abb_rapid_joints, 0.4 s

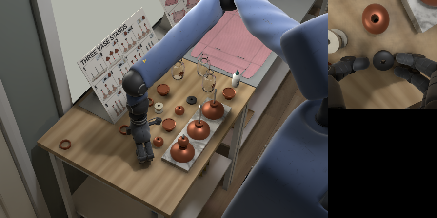R joints 94 14 -118 105 -63 -3 21, 651 35 10, -2 0 -100, -93 38 2, 48, tips 0 -36 159, 15 35 160, -15 34 160. Torso joints 768. Base. Camera -178 660 1399, 50 -45 -74, -66 -75 1
MoveAbsJ [93.5,14.2,-118.4,104.7,-62.5,-2.6,20.9], vmax, fine, tool0;
g_MoveTo 48.2;
Set_thumb [0.0,-36.0,158.7];
Set_index [15.2,35.0,160.1];
Set_middle [-15.2,34.3,160.2];
Set_torso [767.6];
Set_base [0.0,0.0,0.0];

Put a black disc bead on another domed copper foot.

MoveAbsJ [93.1,13.9,-118.7,104.6,-62.4,-3.3,20.6], vmax, fine, tool0;
g_MoveTo 48.7;
Set_thumb [0.0,-35.8,158.7];
Set_index [15.2,35.1,160.0];
Set_middle [-15.2,34.4,160.2];
Set_base [0.0,-0.1,0.0];
